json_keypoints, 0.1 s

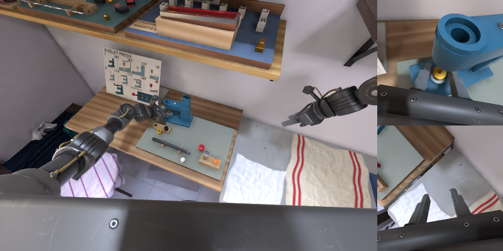R 515 -426 1055, 28 24 -93, 65 -76 0, 44. L 686 146 871, 54 -54 -64, -71 -70 0, 38. Base. Head 2 57. Camera 120 2 1600, 54 2 -84, 3 -100 0
{"right": {"points": [480.8, -455.5, 1166.1, 494.3, -402.0, 1054.9, 535.4, -450.4, 1054.7]}, "left": {"points": [621.4, 211.7, 948.1, 665.8, 126.0, 871.2, 707.0, 166.6, 871.4]}, "base": [0.0, 0.0, 0.000], "head": [0.035, 0.995]}

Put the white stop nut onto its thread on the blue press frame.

{"right": {"points": [480.8, -455.3, 1166.2, 494.2, -401.8, 1055.0, 535.3, -450.2, 1054.8]}, "left": {"points": [616.6, 217.4, 953.2, 660.7, 131.7, 876.1, 701.9, 172.3, 876.2]}, "head": [0.037, 0.994]}
